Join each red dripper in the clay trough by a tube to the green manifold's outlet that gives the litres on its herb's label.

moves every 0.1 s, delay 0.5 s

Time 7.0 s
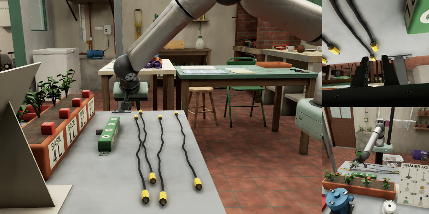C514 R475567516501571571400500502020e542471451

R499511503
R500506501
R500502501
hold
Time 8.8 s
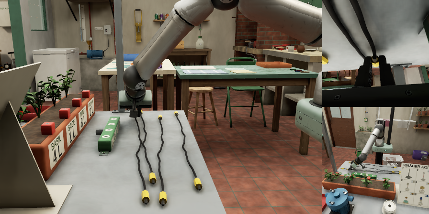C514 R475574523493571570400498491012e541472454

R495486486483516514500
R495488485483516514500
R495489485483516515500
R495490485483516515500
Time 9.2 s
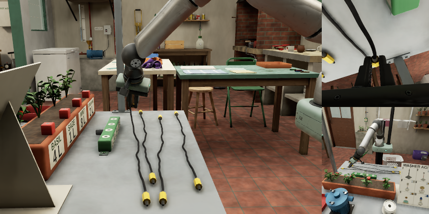C514 R473564518491584554403480516012e547462462

R495493486483516514500
R494494486483516515500
R493495486483516515500
R493497486483516515500
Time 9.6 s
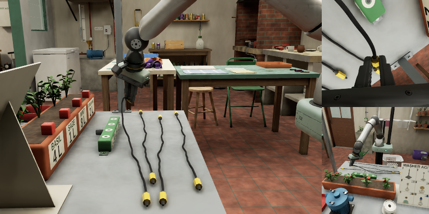C514 R471558512483592535417467545012e553454469

R493499487483516515500
R494500487483516515500
R493502488483516515500
R492506490483515514500
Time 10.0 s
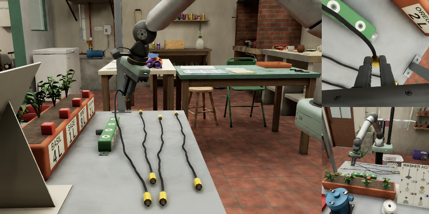C514 R468554506467593517440466573013e559448475

R490510493484515514500
R489512495485514513500
R489514497490509509500
R490513499496504504500
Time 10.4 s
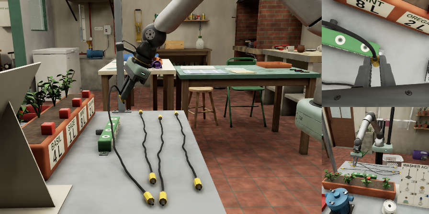C514 R465553500449586504468477592013e563445483

R494508499
hold
hold
hold
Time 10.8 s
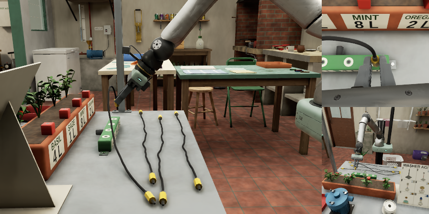C514 R461557496432574498494497600013e565451498

hold
hold
hold
R500504500
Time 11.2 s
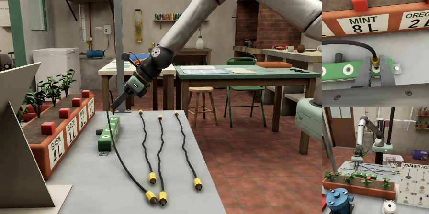C514 R458561496430571498498500600013e564455501

R500508499499500501500
R500508499
R501506500
R500506500
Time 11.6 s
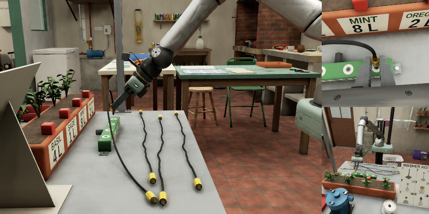C514 R458561496430571498498500600013e564455501

R500507501
R500508500500500499500
R501511500
R502516500500500498500
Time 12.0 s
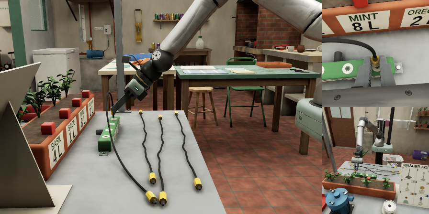C514 R458564496429571498498501600013e563458503

R503519500500500497500
R504522500500500495500
R504525500
R504526500499500494500
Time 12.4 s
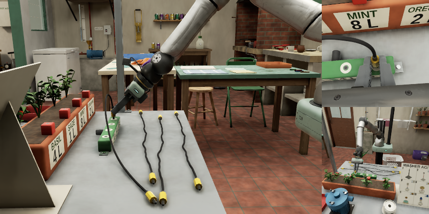C514 R458565496429570498498500600012e562459504

hold
R503518499499500494500
R502511499499500496500
R501505499499499497500
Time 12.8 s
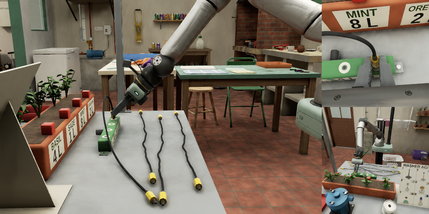C514 R458567496428569499498499600012e562460505

R500500499499499498500
R500499499
R500498499500500499500
hold
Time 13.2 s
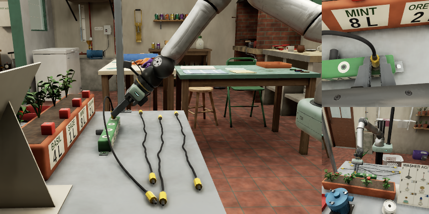C514 R458567496428569499498500600013e562461506

hold
R502509499500500498500
R503518499500500496500
R504524499500500495500
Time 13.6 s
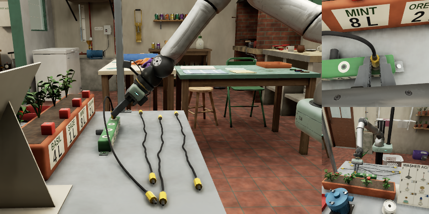C514 R458567496428570498497500600013e562461506

R504528499499500494500
R504529499
hold
R503521499499500494500
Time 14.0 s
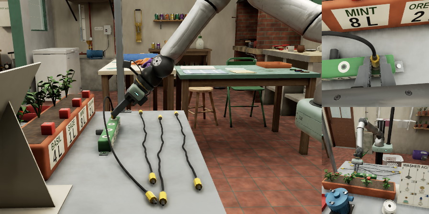C514 R458567496428570498498500600013e562461505

R502513499499500495500
R501506499499499497500e500501500
R500500499499499498500e502499502
R499498499
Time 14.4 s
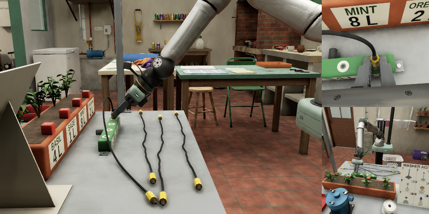C514 R458568496428569499498499600013e561462505

hold
hold
R501507499499500498500
R502516499499500497500
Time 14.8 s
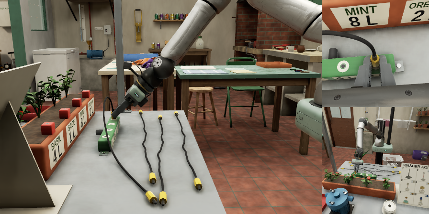C514 R458568496428569499498499600013e562461506

R503521499500500496500
R504526499499500494500
R504528499
hold
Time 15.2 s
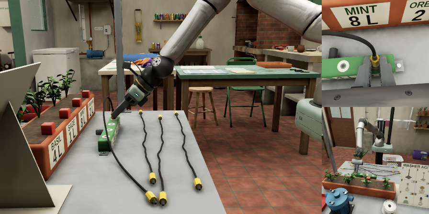C514 R458568496429570498497500600013e562461506

R503521499499500494500
R502513499499500496500
R500506499499500497500
R499500499499500498500
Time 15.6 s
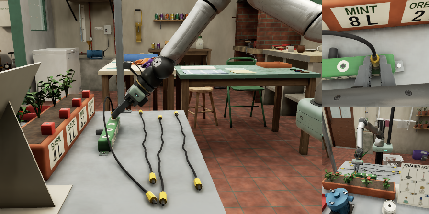C514 R458568496428570499497499600013e561462506

R499498499
hold
hold
R499499499500500500513
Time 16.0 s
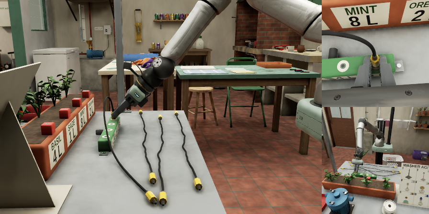C514 R458568496428569499498499600013e562462507

R499500499
hold
R502501501
R508494501
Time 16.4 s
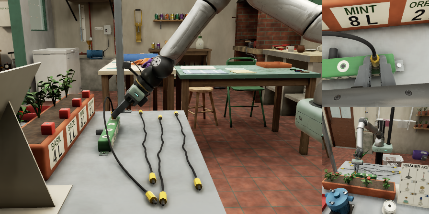C514 R458568496429570498498500600013e562461505

R514486501499500500500
R520480498497502497500
R523479494496504492500
R522483485495505490500
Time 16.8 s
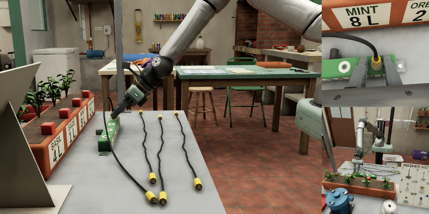C514 R458568495429570498498500600026e561461505

R519488478493507488500
R514496468492508486500
R511500458491509484500
R510504450490511481500e486496431
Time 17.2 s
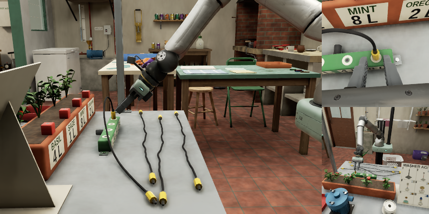C514 R464563496430572498499502600026e566455505

R510504445489513479500
R511505443488513478500
R511506443488513478500
R510507444488513478500
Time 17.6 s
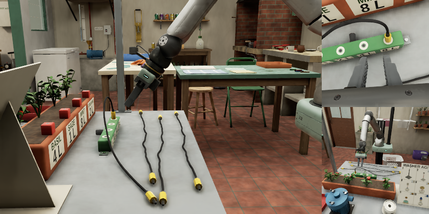C514 R472557486444583496510511599026e567443485

R510506443488512479500
R510506444487512479500
R510506444487513478500
R509506444487513478500
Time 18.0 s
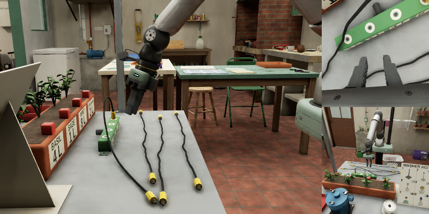C514 R477559462470595489533522592026e561443458

R510506443487512479500
R509506445488512479500
R508506447488512480500
R508505452489511482500
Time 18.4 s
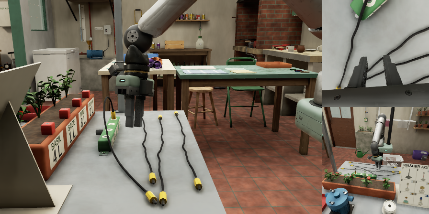C514 R481561437498596474557523579026e555451448

R507504458490510484500
R505504467493507489500
R504503477496504494500
R502501487
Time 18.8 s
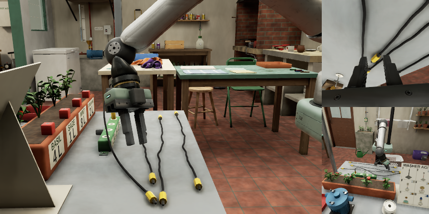C514 R486564412522586455577513562026e548463444

R500501496
hold
hold
R504503494500501500494
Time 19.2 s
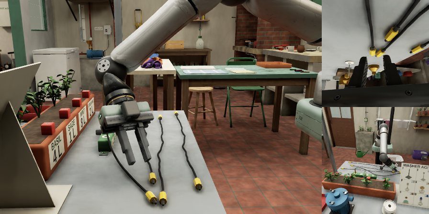C514 R488566394533572439587501549026e543473441

R507508487500503500500
R509512483500504500500e504498489
R509515483500505500500
R507517486500504500500
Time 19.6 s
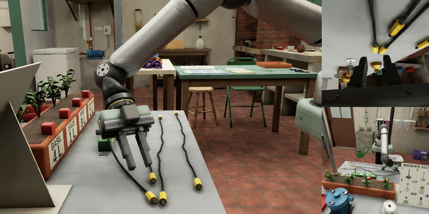C514 R489567390534571438588500548026e543474440

R504518491
R503515495500501500500
R502511497500501500480
R501506500500500500500
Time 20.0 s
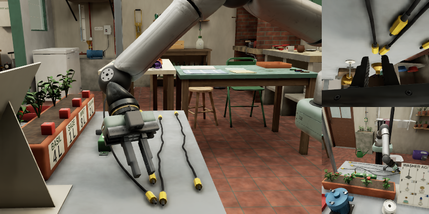C514 R492570386532571437589500545020e543473438

R502505500
hold
hold
hold
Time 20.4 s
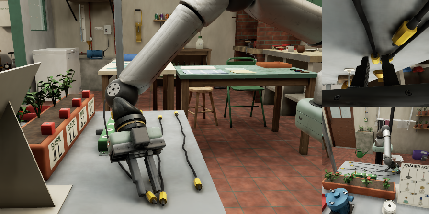C514 R494577381529571435591500541020e543476436

hold
R501495502
R499484506502499501500
R493472513503496505500
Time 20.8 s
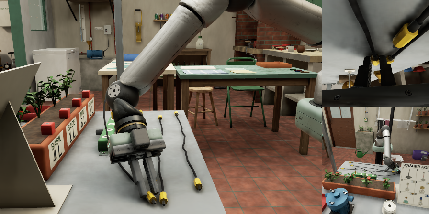C514 R494577381528570435591501541014e543476436

R489468521506494509500
R484473530508492512500
R481478538509491514500
R476483546510490516500
R474483551511488519500
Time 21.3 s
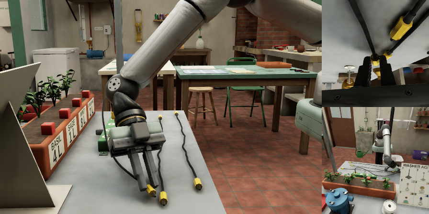C514 R493572383528572437591502542014e544473436

R474483553512488519500
R474483554513488519500
R474484554513488519500
R474484554512488520500
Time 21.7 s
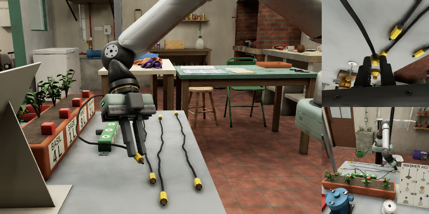C514 R486561398520584449583513554014e548463438

R474484554512488520500
R475484554512488519500e509487510
R476485553512489519500
R476486553512489520500
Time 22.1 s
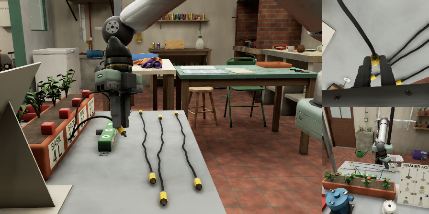C514 R474554421501595468566523572014e552456442

R475488553512488520500
R475490552513488519500
R474494552512488519500
R473498550511489519500
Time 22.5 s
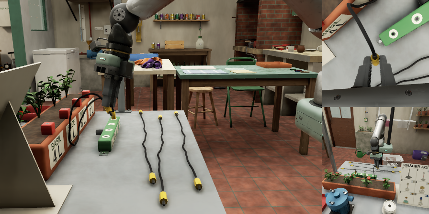C514 R463547445477596483543525587014e556450448

R475502545510490517500
R476503537509491515500
R474503526508492513500
R473503516506494510500
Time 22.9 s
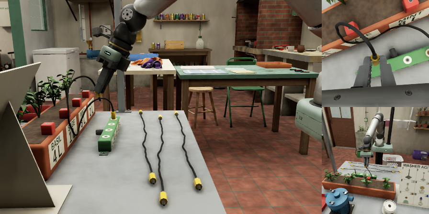C514 R452542469452587494520517597014e558446457

R476502507503497506500
R481501502501499503500
R490501499
R497500499
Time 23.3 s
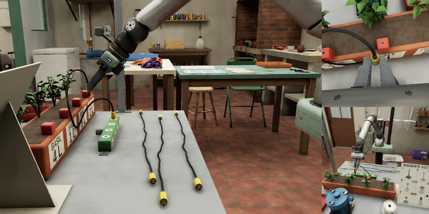C514 R441542488433574498502505600014e557450476

R500499500500500500500
hold
R500501500
R500504500
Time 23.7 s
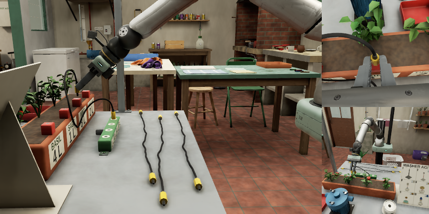C514 R431543490427568498497500600014e552458482

R500507500500500499500
R500508500
R500507500
R500508500
R501513500500500499500
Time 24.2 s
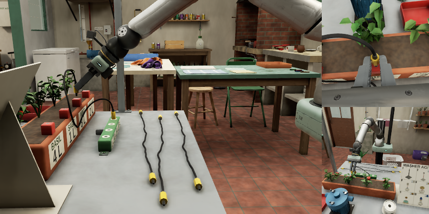C514 R431543490427568498497500600014e552459482

R502519500500500497500
R503524499500500496500
R504529499500500494500
R504531500
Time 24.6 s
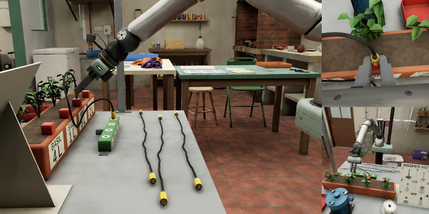C514 R431546490427569498497500600014e551460482

R505531500499499493500
hold
R503518500500500494500
R502507500500500496500
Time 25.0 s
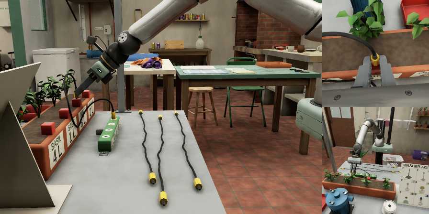C514 R431548490426568498497500600014e550462483

R501499500499500498500
R500492500499500500500
R499490500500500501500
hold
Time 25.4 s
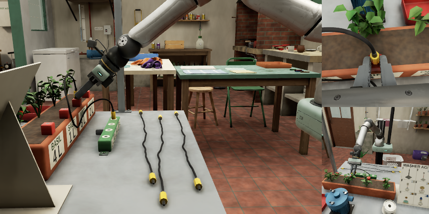C514 R431550490427568498497500600014e550463484

hold
R500491500500500502513
hold
R502500500
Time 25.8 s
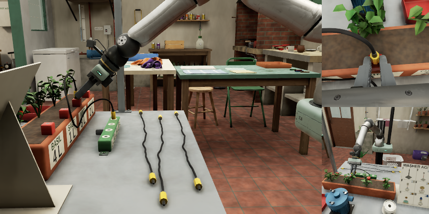C514 R431550490428569498497500600014e550462483

R501506500
R507496499
R513486500501499500500
R518479502505496496500
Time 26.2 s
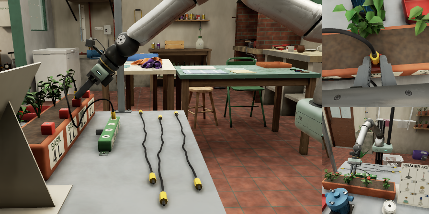C514 R430548490428569498497500600026e550462482

R522476503509491491500
R524478506513487488500
R526486512516486486500
R527496515516485485500
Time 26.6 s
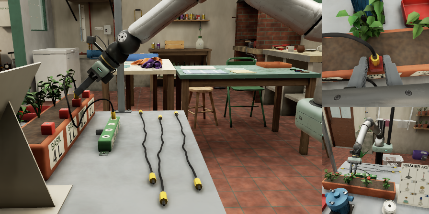C514 R432546490427569498497500600027e552460483

R527503519517484484500
R524509522517484484500
R523512520517485485500
R522515521517485484500
